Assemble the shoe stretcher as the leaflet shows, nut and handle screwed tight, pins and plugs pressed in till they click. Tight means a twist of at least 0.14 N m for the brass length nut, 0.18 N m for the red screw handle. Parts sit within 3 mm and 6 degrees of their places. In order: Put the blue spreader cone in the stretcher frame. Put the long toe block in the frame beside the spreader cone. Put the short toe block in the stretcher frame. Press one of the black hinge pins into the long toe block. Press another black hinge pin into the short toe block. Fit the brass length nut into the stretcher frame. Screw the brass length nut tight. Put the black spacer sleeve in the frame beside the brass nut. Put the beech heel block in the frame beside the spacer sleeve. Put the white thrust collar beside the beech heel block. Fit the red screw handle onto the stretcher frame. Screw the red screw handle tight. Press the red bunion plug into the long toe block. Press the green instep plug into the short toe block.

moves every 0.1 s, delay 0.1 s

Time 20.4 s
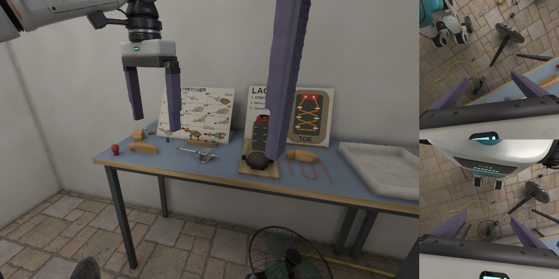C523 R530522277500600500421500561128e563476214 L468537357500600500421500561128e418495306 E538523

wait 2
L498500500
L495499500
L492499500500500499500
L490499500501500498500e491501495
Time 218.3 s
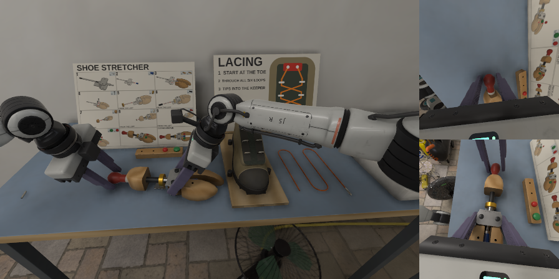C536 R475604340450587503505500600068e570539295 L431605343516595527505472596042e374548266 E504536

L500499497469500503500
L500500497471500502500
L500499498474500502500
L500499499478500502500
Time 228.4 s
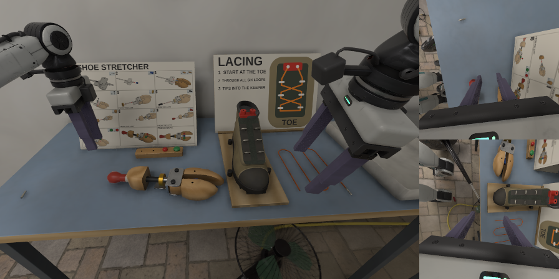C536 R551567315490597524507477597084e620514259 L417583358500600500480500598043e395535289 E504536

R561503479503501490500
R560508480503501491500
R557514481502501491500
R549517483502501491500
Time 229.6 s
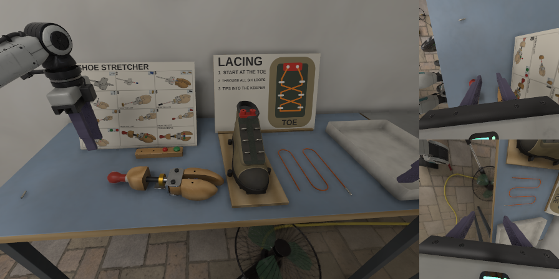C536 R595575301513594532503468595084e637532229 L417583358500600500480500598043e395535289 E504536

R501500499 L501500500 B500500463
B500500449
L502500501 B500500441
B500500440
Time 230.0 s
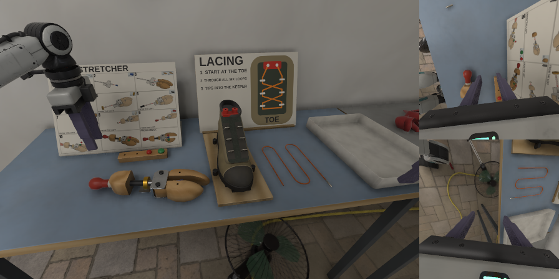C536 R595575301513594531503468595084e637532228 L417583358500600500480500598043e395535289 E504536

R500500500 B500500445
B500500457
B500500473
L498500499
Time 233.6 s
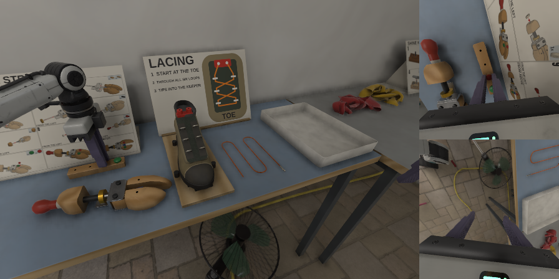C536 R595575301513594531503468595084e637532229 L417602358500600500480500598016e393544287 E504536

L515483491500505500500
Re500500500 L528485484499510500500e499492499
L541486476499516500500
L548486471500519500500
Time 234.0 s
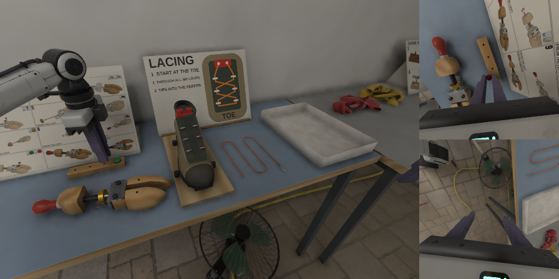C536 R595575301513594531503468595084e637532229 L424594354500600500488500599016e393541287 E504536

L551486469499519500500
L548487471499518499500
L544488474499517499500
L533494480499512499500
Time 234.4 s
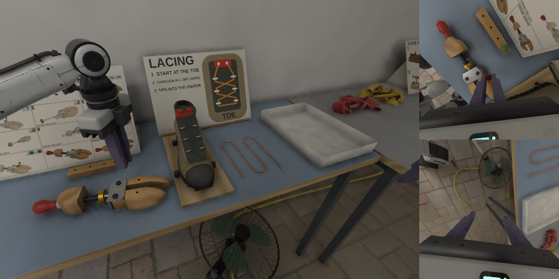C536 R595575301513594531503468595084e637532229 L446588341500600501516499599016e395540289 E504536

L520504489499507500500e505498503
L508508495e500500500
L503504498500501499500
hold
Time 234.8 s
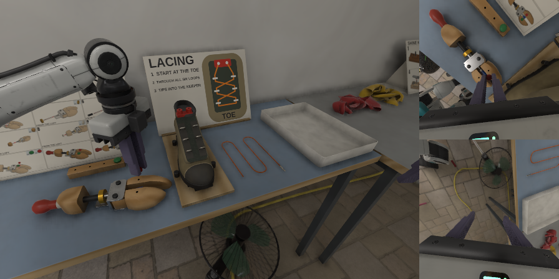C536 R595575301513594531503468595084e637532229 L455588335500600500529500596016e398539291 E504536

hold
hold
hold
L495507502
L490514504
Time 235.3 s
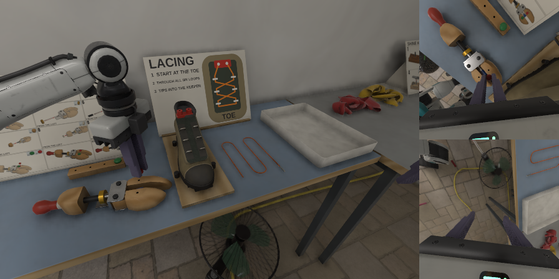C536 R595575301513594531503468595084e637532228 L456589335501600500529500596016e397540291 E504536

L492515503500501500500
L496512501
L499509500
L500506500
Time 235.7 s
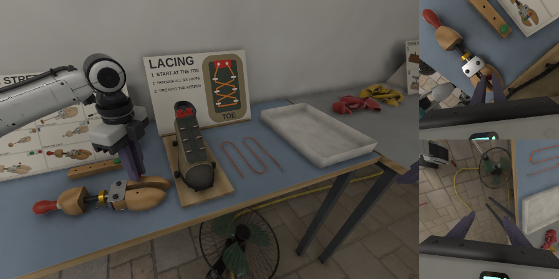C536 R595575301513594531503468595084e637532228 L453595336501600500530500595016e396542289 E504536

L500503500
hold
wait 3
L500506500
L500509500
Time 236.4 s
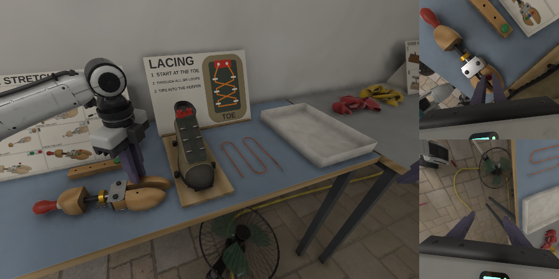C536 R595575301513594531503468595084e637532229 L452596336500600500530500595016e395543289 E504536

L500512500
L500515500
L500514500
hold
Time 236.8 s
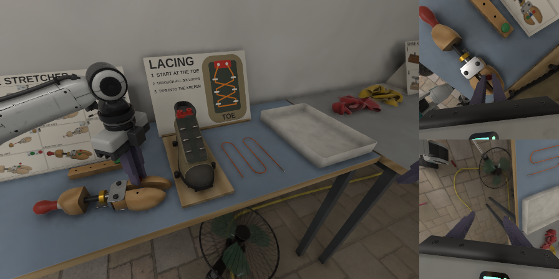C536 R595575301513594532503468595084e637532229 L452598337501600501530499595017e395544289 E504536

hold
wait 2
L500505500499500500512
L500501500
L500500500
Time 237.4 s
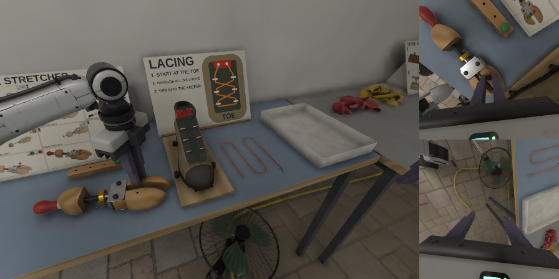C536 R595575301513594531503468595084e637532229 L453598337500600500530500596016e395544289 E504536

hold
hold
hold
hold
L499484500500500500508
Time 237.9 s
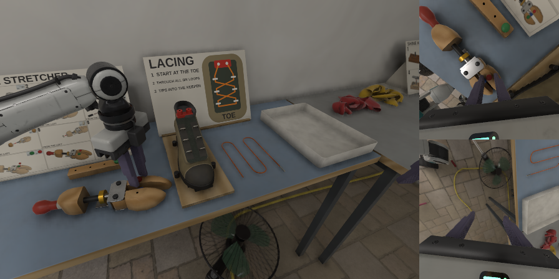C536 R595575301513594531503468595084e637532229 L453598336500600500530500595028e395544289 E504536

L497468503500499500500
L488463513500492500500e504479502
L477468523500485500500e502475500
L466479535500482500500e503480500
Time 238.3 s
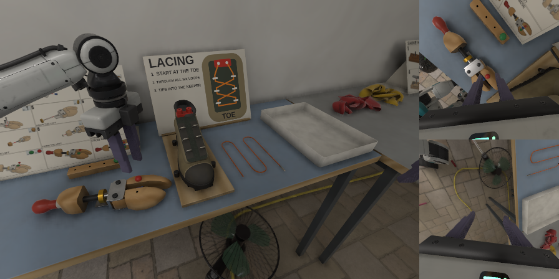C536 R595574301513594531504468595084e637532229 L449584340500600500522500598036e396537290 E504536

L460494541500481500500
L461511540500481501500
L467522534501482501500
L477529524501485501500
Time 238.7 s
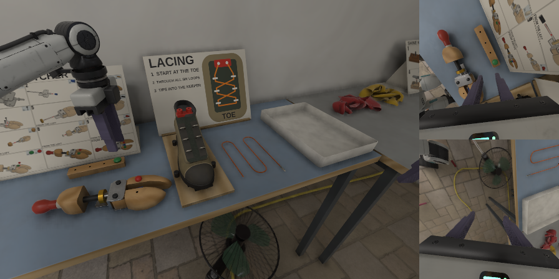C536 R595575301513594531503468595084e637532229 L432584357501600499493501600036e399533291 E504536

L486529514501489501500
L494519507501494501500
L498507502
hold
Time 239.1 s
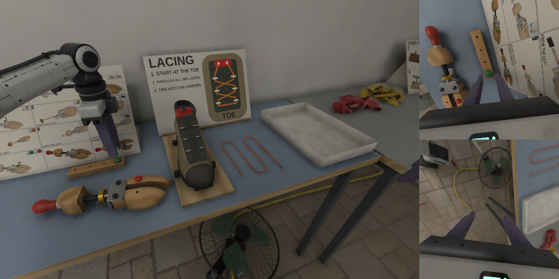C536 R595574301513594531503468595084e637532229 L427593362500600499479501598036e401537293 E504536

hold
hold
hold
L500513499
L499525498
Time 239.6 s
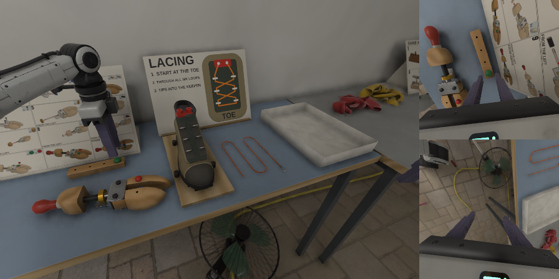C536 R595575301513594531503468595084e637532229 L427594362500600500479500598036e401538293 E504536

L499523498
L500513499
L500506500
hold
